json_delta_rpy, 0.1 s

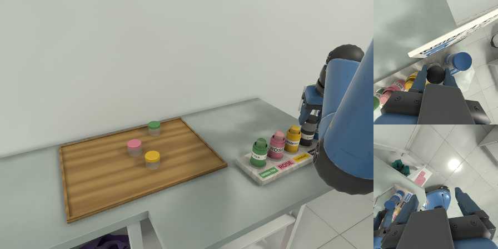R 637 -213 206, 0 0 -100, -17 -99 0, 94. L 577 63 110, 37 -2 -93, -4 -100 0, 41. Base. Camera -103 397 475, 86 6 -51, 8 -100 1

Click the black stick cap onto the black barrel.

{"left": {"grip": 0.57}}
